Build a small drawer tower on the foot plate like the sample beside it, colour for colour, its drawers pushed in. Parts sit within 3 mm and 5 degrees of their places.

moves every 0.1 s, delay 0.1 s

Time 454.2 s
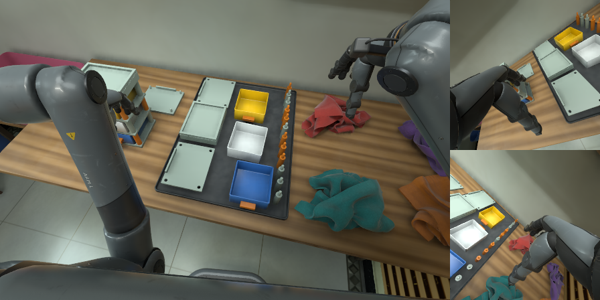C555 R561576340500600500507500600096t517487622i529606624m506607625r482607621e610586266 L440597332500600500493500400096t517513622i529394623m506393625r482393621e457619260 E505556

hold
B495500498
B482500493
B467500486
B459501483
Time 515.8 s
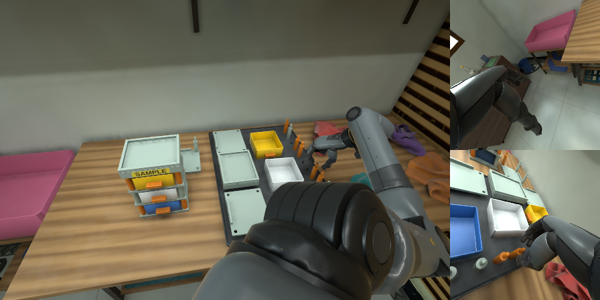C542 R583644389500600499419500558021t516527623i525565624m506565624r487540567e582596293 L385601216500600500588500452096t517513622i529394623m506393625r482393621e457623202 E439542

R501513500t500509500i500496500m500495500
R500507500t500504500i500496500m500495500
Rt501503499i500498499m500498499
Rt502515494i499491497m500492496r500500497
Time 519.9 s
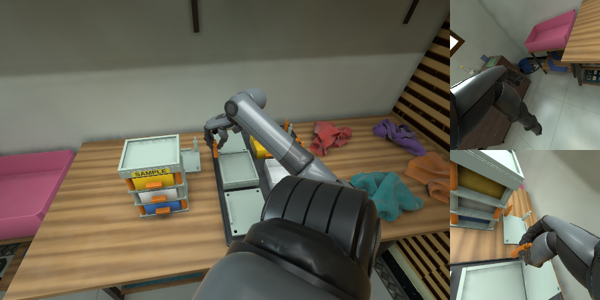C542 R485627398496600501408496539008t517534622i525560625m506558624r486543556e559601321 L385601216500600500588500452096t517513622i529394623m506393625r482393621e457623202 E439542

R468523503501498501500
R479527502
R489524500500499501500
R496516500500499501500
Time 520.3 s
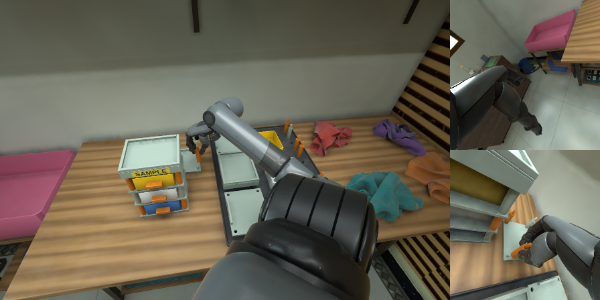C542 R472637399495600501407495537008t517534622i525560625m506558624r486543556e553604323 L385601216500600500588500452096t517513622i529394623m506393625r482393621e457623202 E439542

R500508500
Rt502521492i499485494
hold
hold
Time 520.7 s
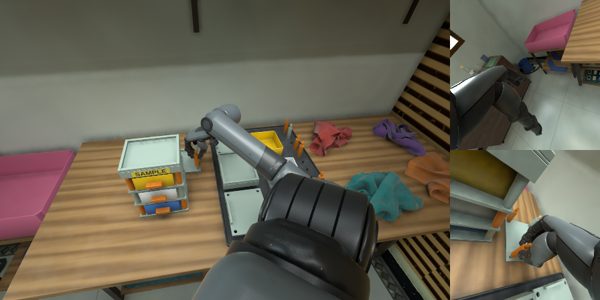C542 R472640399495600501407495536008t516534623i525560625m506558624r486543556e552605323 L385601216500600500588500452096t517513622i529394623m506393625r482393621e457623202 E439542

R500500500
hold
Rt503522491
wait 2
R500501500t504523491
R500503500
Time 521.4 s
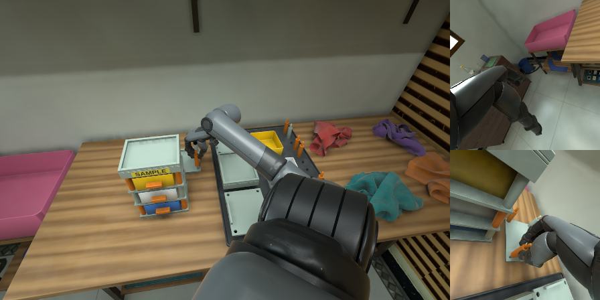C542 R472640399495600501407494536008t516534623i525559624m506558624r486543556e552605323 L385601216500600500588500452096t517513622i529394623m506393625r482393621e457623202 E439542

R499504500
R500505500
R500505500
R500506500500500499500
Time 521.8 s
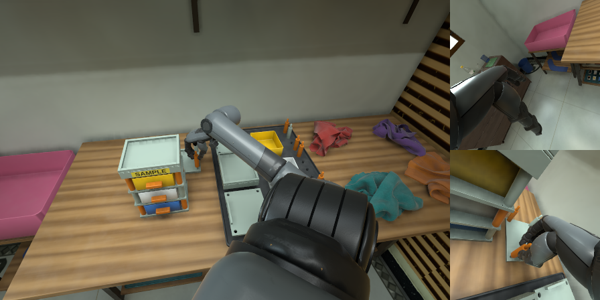C542 R472642399494600501407494536008t516534623i525559624m506558624r486543556e552605322 L385601216500600500588500452096t517513622i529394623m506393625r482393621e457623202 E439542

R500505500
R500505500
R500505499
R500505499
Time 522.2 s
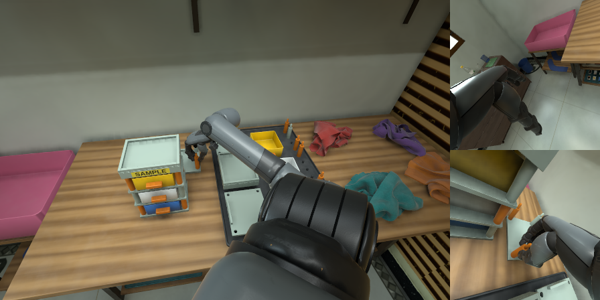C542 R472645399495600501407495536008t516534623i525559624m506558624r486543556e552606322 L385601216500600500588500452096t517513622i529394623m506393625r482393621e457623202 E439542

R500503500
hold
hold
R500500500t502518494i499488496m500491496
Rt501506499i500496499m500497499
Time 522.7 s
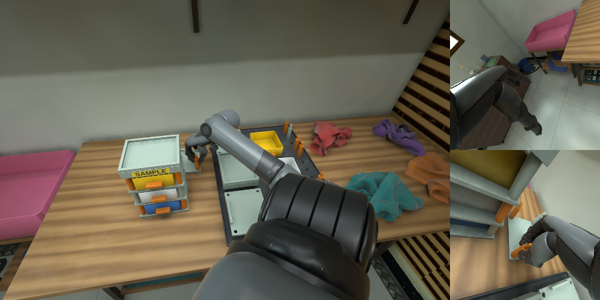C542 R472646399495600501407495536009t516534623i525559625m506558624r486543556e552606322 L385601216500600500588500452096t517513622i529394623m506393625r482393621e457623202 E439542

R500499500t500499500i500501500m500501500
Rt500499500
R500498500t500499500i500502500m500502500
R500496500t500498500i500502500m500502500
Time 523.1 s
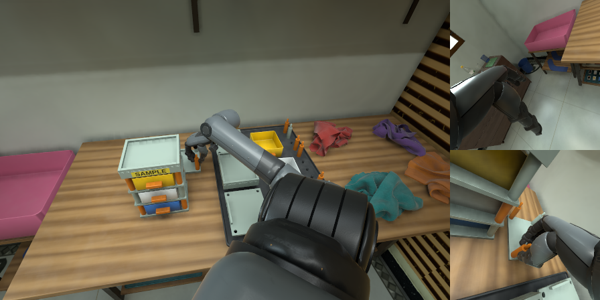C542 R472645399495600501407495536013t516531623i525561625m506560625r486543556e552606322 L385601216500600500588500452096t517513622i529394623m506393625r482393621e457623202 E439542

R500488500t500495500i501506500m500508500r500499502
R500478500t500493500i501507500m500509500r500499505
R502473499500499500500t501495500m500507500r500499505
R505474496500498500500r500499505
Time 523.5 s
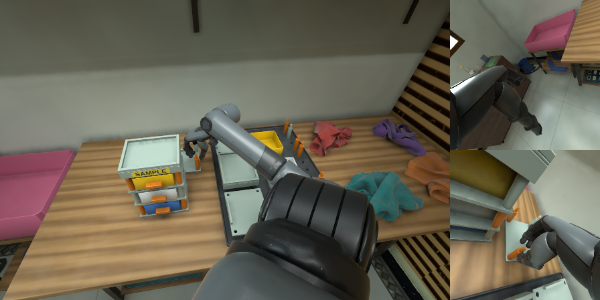C542 R472637399495600501407495535026t516525623i525568625m506568625r487541560e553604324 L385601216500600500588500452096t517513622i529394623m506393625r482393621e457623202 E439542

R514479491500497500500r500499505
R525486485500496500500r500499505
R535493479499494500500
R542497475499493499500
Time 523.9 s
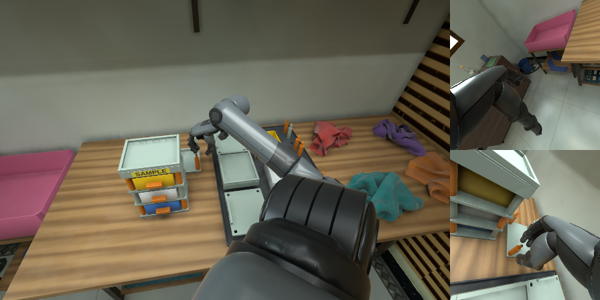C542 R482631393495600501405495530028t517525623i526569625m506569625r487540566e562602319 L385601216500600500588500452096t517513622i529394623m506393625r482393621e457623202 E439542

R545499473499492499500
R545501473499492499500
R545501474499492499500
R545501474500491499500
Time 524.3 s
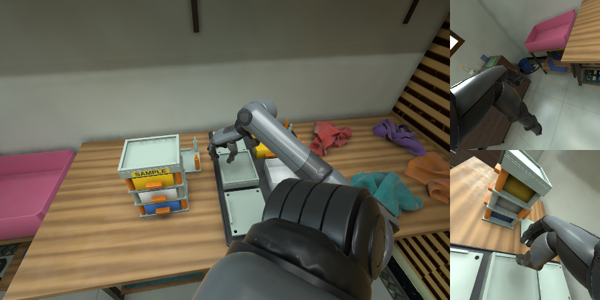C542 R502630381496600500402496518028t517525623i526569625m506569625r487540567e574600306 L385601216500600500588500452096t517513622i529394623m506393625r482393621e457623202 E439542

R545501473500491499500
R545501473499491499500
R545501473499491498500
R546502473499491498500
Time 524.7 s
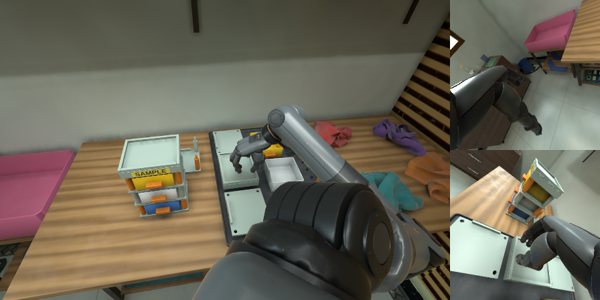C542 R522630369498600501400498505028t517525623i526569625m506569625r487540567e582596292 L385601216500600500588500452096t517513622i529394623m506393625r482393621e457623202 E439542

R545501474499492499500
R545502474499492499500
R546504473499492499500
R544507474499492499500
